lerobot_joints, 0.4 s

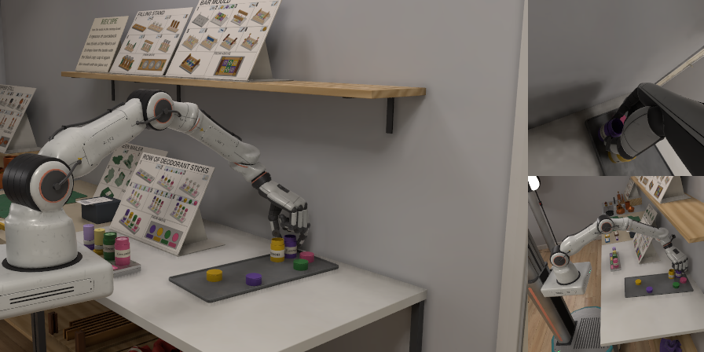R joints -17 61 59 -63 62 77, 844 107 59, 2 -3 -100, 64 -77 3, 23, tips 21 35 177, 21 97 179, 9 62 105, -14 57 94, -30 55 84. Torso joints 517. Base. Camera -337 -1416 626, 57 80 -19, 82 -58 1
{"j1.pos": -16.6, "j2.pos": 60.8, "j3.pos": 58.9, "j4.pos": -63.1, "j5.pos": 61.9, "j6.pos": 76.8, "grip.pos": 17, "thumb_x.pos": 21.0, "thumb_y.pos": 34.9, "thumb_z.pos": 177.0, "index_x.pos": 21.5, "index_y.pos": 96.6, "index_z.pos": 178.6, "middle_x.pos": 8.9, "middle_y.pos": 61.6, "middle_z.pos": 105.1, "ring_x.pos": -14.2, "ring_y.pos": 57.0, "ring_z.pos": 94.0, "little_x.pos": -30.2, "little_y.pos": 55.1, "little_z.pos": 84.3, "t1.pos": 516.8, "forward.pos": 0.0, "left.pos": 0.0, "turn_left.pos": 0.0}

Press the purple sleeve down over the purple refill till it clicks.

{"j1.pos": -16.6, "j2.pos": 60.2, "j3.pos": 59.0, "j4.pos": -62.9, "j5.pos": 62.3, "j6.pos": 76.1, "grip.pos": 4, "thumb_x.pos": 23.1, "thumb_y.pos": 61.3, "thumb_z.pos": 169.9, "index_x.pos": 24.6, "index_y.pos": 71.1, "index_z.pos": 170.5, "middle_x.pos": 9.0, "middle_y.pos": 61.7, "middle_z.pos": 97.5, "ring_x.pos": -14.2, "ring_y.pos": 57.0, "ring_z.pos": 87.4, "little_x.pos": -29.1, "little_y.pos": 57.0, "little_z.pos": 78.0, "t1.pos": 517.0, "forward.pos": -0.1, "left.pos": 0.0, "turn_left.pos": 0.0}
